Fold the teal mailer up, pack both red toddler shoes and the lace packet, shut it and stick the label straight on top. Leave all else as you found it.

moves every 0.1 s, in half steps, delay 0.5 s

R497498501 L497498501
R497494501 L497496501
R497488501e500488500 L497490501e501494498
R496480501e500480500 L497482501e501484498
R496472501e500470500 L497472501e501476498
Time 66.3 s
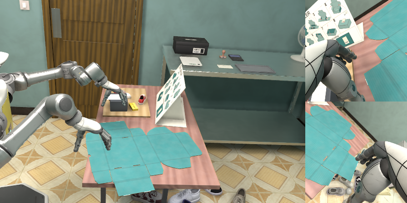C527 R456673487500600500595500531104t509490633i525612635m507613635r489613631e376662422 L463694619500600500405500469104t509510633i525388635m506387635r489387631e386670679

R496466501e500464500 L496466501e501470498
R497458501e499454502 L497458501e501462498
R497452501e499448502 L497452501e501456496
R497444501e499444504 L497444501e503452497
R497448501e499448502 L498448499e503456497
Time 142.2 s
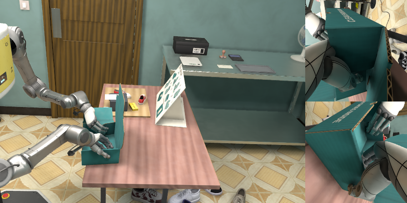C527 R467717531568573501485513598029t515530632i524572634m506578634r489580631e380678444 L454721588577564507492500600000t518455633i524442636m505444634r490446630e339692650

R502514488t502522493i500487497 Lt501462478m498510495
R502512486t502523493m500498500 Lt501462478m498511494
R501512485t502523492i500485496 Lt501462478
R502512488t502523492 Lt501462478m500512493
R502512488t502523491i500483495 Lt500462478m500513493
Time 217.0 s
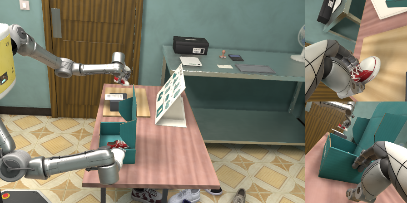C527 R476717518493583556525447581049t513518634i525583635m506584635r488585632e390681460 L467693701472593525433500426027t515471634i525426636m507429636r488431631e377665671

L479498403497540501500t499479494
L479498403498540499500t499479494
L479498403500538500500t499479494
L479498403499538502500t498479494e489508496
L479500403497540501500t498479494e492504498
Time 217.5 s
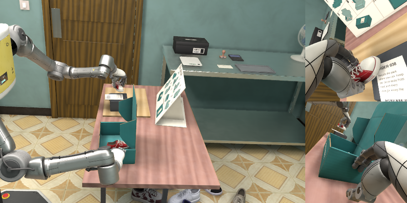C527 R475717518493583556525447581049t513518634i525583635m506584635r488585632e390681461 L462693677483593534411500455027t515471634i525427636m507429636r488431631e366671671

L479498403497540501500t498479494
L479498405498540499500t498479494
L479498405498540499500t498479494
L479498405498540499500t498479494
L479498403499540502500t498479494
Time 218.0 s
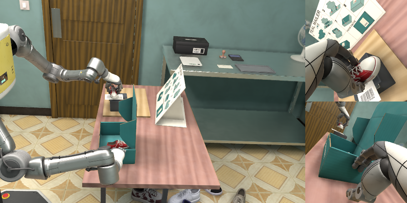C527 R476717517493583556525447581049t513518634i525583635m506584635r488585632e390681461 L457693652496592538401500489027t515471634i525427636m507429636r488431631e361674670

L481498403499540502500t498479494
L481498405499542502500t498479494
L481498405498542499500t498479494
L480498407498540499500t498479494
L487500412497540501500t498479494
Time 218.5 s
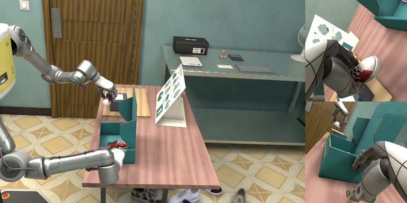C527 R475717517493583556525447581049t513518634i525583635m506584635r488585632e390681461 L453692628510592537403500524027t515471634i525427636m507429636r488431631e361676668

L496500417497540501500t498479494e536490493
L508500425498540499500t498479494
L517500434500540500500t498479494
L526502441500542500500t497479494
L533502445498542499500t497479494
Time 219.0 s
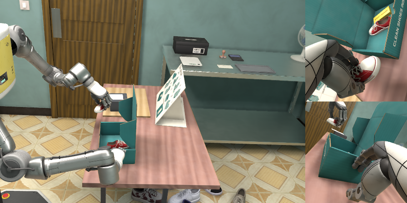C527 R475717517493583556525447581049t513518634i525583635m506584635r488585632e390681461 L449692604522593531418500557027t515471634i525427636m507430636r488431631e365677664

L545508447497540501500t497479494
L561518448497536501500t497479494
L574534459498528499500t497479494
L584554475498516499500t497479494
L573576490t497479494
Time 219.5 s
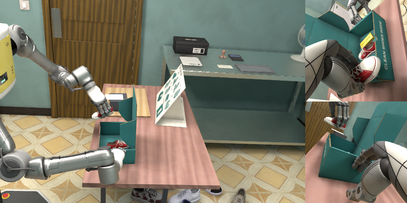C527 R476717517493583556525447581049t513518634i525583635m506584635r488585632e390681461 L454693586532592522444499583027t515471634i525427636m507430636r488431631e376672663

L549596499t497479494
L523592501t497479494
L508566502t497479494
L502544501t497479494
L499536502t497479494
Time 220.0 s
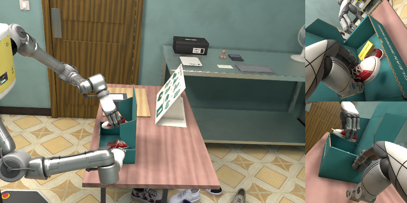C527 R476717517493583556525447581049t513518634i525583635m506584635r488585632e390681461 L472705577534593514463499593027t515471634i525427636m507430636r488431631e388669657

L499528502t498489497i499505499m500505498r500501500
Lt500501500i500501500m500501500r500501500
Li500499500m500499500r500499500
hold
Lt500499500i500499500m500499500r500498500
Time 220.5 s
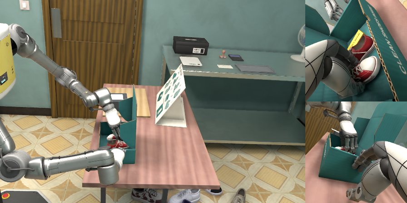C527 R475717517493583556525447581049t513518634i525583635m506584635r488585632e390681460 L475721577534593514462500593027t515471634i525427636m507430636r488431631e386674652

Lt500500499i500499500m500499500r500498500
Lt499503500i500495500m500495500r500495500
Lt499504500i500494500m500493500r500493500
Lt500503500i500496499m500495499
Lt500501500i500501500
Lt500499500
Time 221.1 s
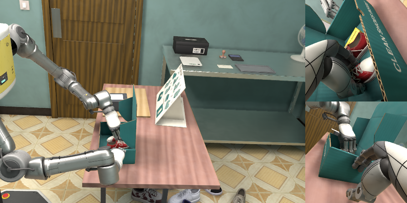C527 R476717517493583556525447581049t513518634i525583635m506584635r488585632e390681461 L475723577535593514462500593033t514475634i525425636m507427636r488429631e385674652

hold
Li500501500m500501500
hold
hold
hold
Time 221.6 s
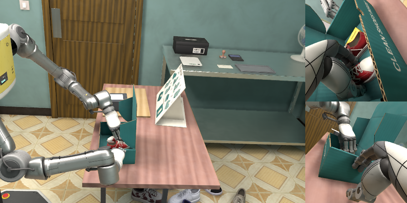C527 R476717517493583556525447581049t513518634i525583635m506584635r488585632e390681461 L475723577535593514462500593041t514478634i525421635m507422635r488422631e385674652

hold
L497498501
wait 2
R505472478493514502500t499497500i500503500m500503500r500503500 L485456499
R512446456488528504500t499493500i500507500m500507500r500506500 L473414498
R519432449485534506500t498490500i500510500m500510500r500509500 L465390497
R523432463487534506500t498489500i500511500m500510500r500511500 L462394500t500501500i500498500m500498500r500498500
R532434485485536506500t498489500i500511500m500510500r500511500 L455408515500490500500t499505500i500495500m500494500r500494500
R539434504485536506500t498489500i500511500m500511500r500511500 L448428531500478500500t499508500i500492500m500491500r500491500
R544432519485534506500t498490500i500510500m500511500r500510500 L441456546500468500500t498510500i500490500m500490500r500490500
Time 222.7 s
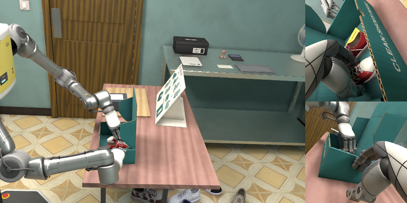C527 R477713515496585553531450581053t513517634i525585635m506585635r488586632e387681457 L474718577535593514462500593039t514477634i525422636m507422635r488422631e385672654

R546432526485534506500t498490499i500509500m500511500r500511500 L441476552499462502500t498511500i500489500m500489500r500490500
R549432531485534506500t499492499i500507499m500508500r500508500 L441488557501460503500t498511500i500489500m500489500r500490500
R548432533485534506500i500504499 L446490556499460502500t498511499i500489499m500489500r500489500
R548432533486534504500e557480550 L462492553494464504500t498511499i500490499m500490500r500489500
R549432531484534503500 L481494546486468510500t498511500i500490500m500490500r500489500e466516501
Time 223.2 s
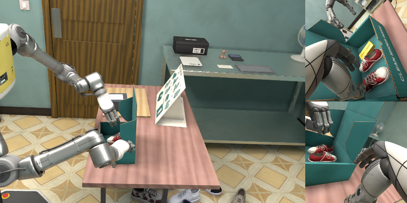C527 R487695509506591541560464571091t510497634i525605636m506604635r488605632e387679453 L461695582533593518451501587055t513484634i525414636m507413635r488413631e381670661

R549432531484534505500 L503496537479472514500t498511500i500491501m500489500r500490500e481510500
R551434531485534508500 L518496529474478515500t499508499i500492500m500491500r500492500
R551434531485534506500 L525496525470482515500
R548434533484534505500 L529496522470482515500
R548434535484534505500 L531496521468484515500
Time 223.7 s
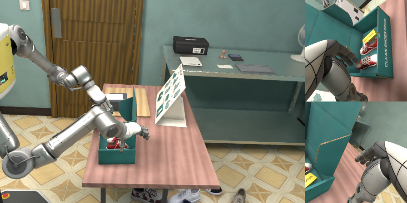C527 R498680515511595528579475555104t509490633i525609636m506612635r488613632e400674463 L450692594524594523427502569087t510500634i525398635m507398635r488397631e368676664

R546434538484534505500 L532496519468484515500
R538442559485530506500 L531500521468484515500
R524450580488524504500 L531500521470484515500
R504468596493514502500 L531502521470484515500
R489482604e524460550 L532502517470484515500
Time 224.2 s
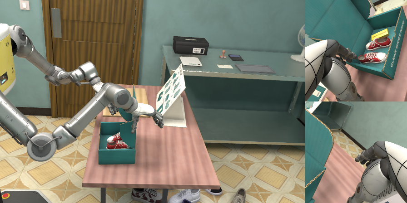C527 R512663522511599512594486531104t509490633i525609636m506612635r488613632e417662477 L455692600508600502415506553104t509510633i525388635m507387635r488387631e367676665

R482492606e522458528 L534506513470484515500
R481492603e524452525 L537508508471482518500
R480494605e524448529 L540514507472482520500
R482494606e525440533 L542518506474482521500
R483494604e519442544 L544520502476482522500
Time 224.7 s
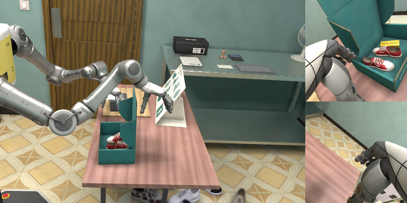C527 R519652540508600501599492512104t509490633i525609636m506612635r488613632e428648495 L463693605495596473408506539104t509510633i525388635m507387635r488387631e368676664

R481492595e510456560 L546522496476480522500
R487494559 L545524483478480522500
R491496522 L540526467480482521500
R497498497 L524520432487488513500
L507514410494494504500
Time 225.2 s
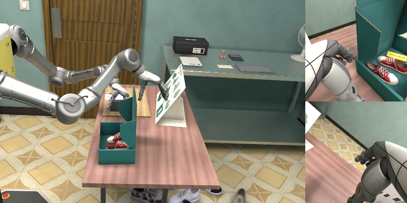C527 R515650568509600500599491512104t509490633i525609636m506612635r488613632e433635503 L474696606484584449403496524104t509510633i525388635m507387635r488387631e375676659

L497504432
hold
L496498499
hold
L496500499
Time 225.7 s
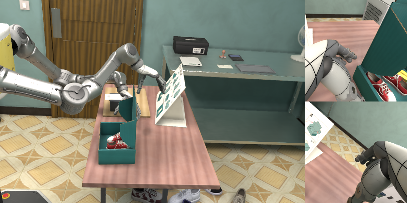C527 R513650579509600501599491512104t509490633i525609636m506612635r488613632e433633508 L483703593479571433402483512104t509510633i525388635m507387635r488387631e382678648

L491506495
R493498496 L485512493500502500500
R479498493 L485518495
R461502491 L489520496
R434510489498500506500e499516466 L492514498
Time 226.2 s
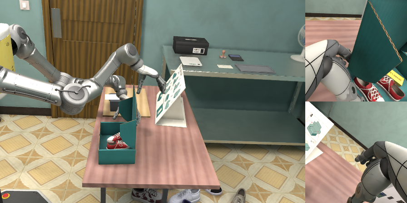C527 R513650579509600501599491512104t509490633i525609636m506612635r488613632e433633508 L483703590480571432402483512104t509510633i525388635m507387635r488387631e382679646

R412522486499502510500e499520460
R404528483498500514500
R404536485499500516500
R407544488499500516500 Lt500498501
R409552489497500516500
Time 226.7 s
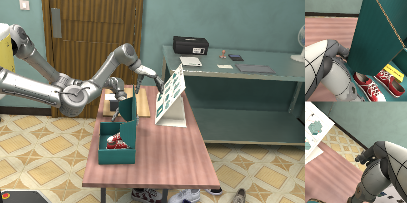C527 R508650578509600501599491512104t509490633i525609636m506612635r488613632e433636504 L480707590479571433402483512104t509511633i525388635m507387635r488387631e380681646

R415560489497500516500e474546483
R422566489498500514500t500498499e483530469 Lt500496501
R426574488t500498499e480532464
R432578488
R436584490501500496500
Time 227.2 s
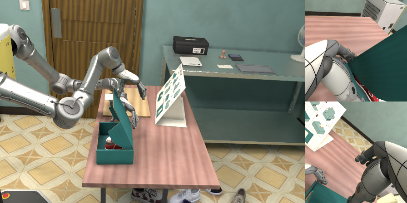C527 R484659575498600500599502512103t509491633i525609636m506612635r488613632e428648497 L480707590479571433402482512104t508512632i525388635m507387635r488387631e380681646

R442586491501498490500t500498500 Lt501496501
R448590491502500480500
R456588492502500473500e453550464 Lt501495501
R470558494502500482500
R486522498 Lt501495501
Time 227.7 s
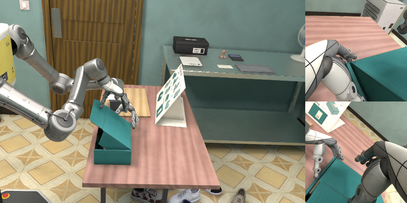C527 R463680573492600499599508511104t509490633i525609636m506612635r488613632e420660490 L480707590479571433402482512104t509511632i525388635m507387635r488387631e380681646

Rt500499499 Lt501494501
Lt501495501
Rt500499499 L499498497t501496501
R499498497 L496492494501502498500
Rt500501500 L494484492501506498500
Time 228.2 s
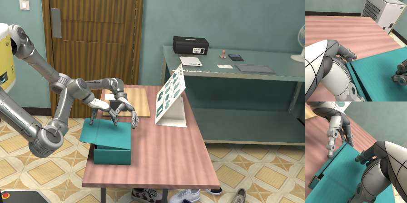C527 R455697571507600500599493511104t509490633i525609636m506612635r488613632e411670484 L480707590479571433402483512104t509510632i525388635m507387635r488387631e380681646

Rt500502500 L492480491500510500500
Rt501504501 L492480491500510500500t500502500
Rt501504501 L494490494t499504500
Rt501504501 L494500494
R498498499501500498500 L493512496m500501500
